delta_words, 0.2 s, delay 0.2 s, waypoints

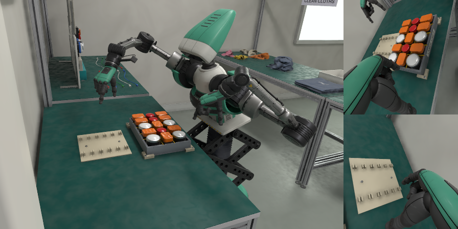R -266 415 1102, 0 100 1, -38 0 -92, 63, tips 15 -6 124, 15 99 125, 7 44 74, -10 40 66, -21 39 59. L 162 419 925, 0 100 0, 92 0 -39, 63, tips 15 6 125, 15 -100 126, 6 -44 74, -10 -40 66, -22 -39 59. Camera 590, 2 40 92, 100 -5 0

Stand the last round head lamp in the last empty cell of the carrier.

done
